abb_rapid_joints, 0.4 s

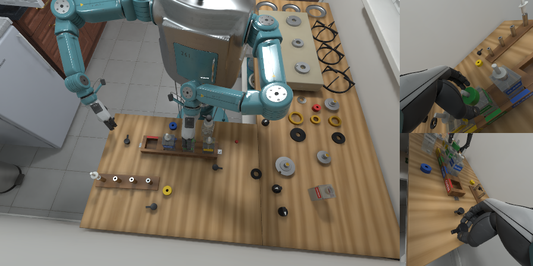R joints 99 68 -118 101 110 -31 -37, 475 -302 74, 0 0 -100, 59 81 0, 19, tips 14 31 124, 23 65 125, 6 64 125. L joints 97 25 -104 120 50 -93 115, 452 82 134, -1 0 -100, -96 -28 1, 55, tips 15 -12 124, 24 -82 126, 6 -82 125. Torso joints 319. Base. Camera 750 233 893, -40 -14 -90, -33 94 1
T_ROB_R: MoveAbsJ [99.3,67.8,-118.0,100.6,109.6,-31.4,-36.8], vmax, fine, tool0;
T_ROB_R: g_MoveTo 18.9;
T_ROB_R: Set_thumb [14.0,30.6,123.5];
T_ROB_R: Set_index [23.5,64.6,125.1];
T_ROB_R: Set_middle [5.8,64.4,124.5];
T_ROB_L: MoveAbsJ [96.7,24.6,-103.7,119.6,49.6,-93.0,114.6], vmax, fine, tool0;
T_ROB_L: g_MoveTo 54.7;
T_ROB_L: Set_thumb [14.5,-11.9,124.2];
T_ROB_L: Set_index [23.8,-81.6,125.6];
T_ROB_L: Set_middle [6.3,-81.5,124.9];
Set_torso [318.5];
Set_base [0.0,0.0,0.0];

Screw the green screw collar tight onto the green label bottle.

T_ROB_R: MoveAbsJ [99.1,67.6,-118.1,100.4,109.7,-31.3,-36.9], vmax, fine, tool0;
T_ROB_R: g_MoveTo 4.3;
T_ROB_R: Set_thumb [16.5,52.6,115.5];
T_ROB_R: Set_index [22.0,52.8,121.8];
T_ROB_R: Set_middle [5.6,54.1,120.5];
T_ROB_L: MoveAbsJ [99.1,10.0,-105.9,100.6,73.0,-107.3,151.6], vmax, fine, tool0;
T_ROB_L: g_MoveTo 45.0;
T_ROB_L: Set_thumb [15.5,-19.9,124.2];
T_ROB_L: Set_index [23.8,-78.6,125.6];
T_ROB_L: Set_middle [6.3,-79.5,124.9];
Set_torso [319.6];
